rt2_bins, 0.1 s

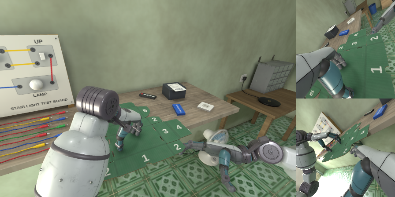R 677 -160 793, -20 93 -29, 98 19 -7, 119, tips 21 -45 130, 30 160 131, 6 160 132. L 877 31 843, 10 5 -99, -55 83 -2, 80, tips 21 -8 153, 29 -109 155, 6 -108 154. Base. Camera 454 161 1250, 79 -40 -46, -44 -90 2

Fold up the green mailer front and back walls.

0 129 128 140 123 126 129 0 128 128 128 128 128 128 128 128 128 128 128 126 128 128 128 83 128 128 128 128 128 128 128 128 128 128 128 128
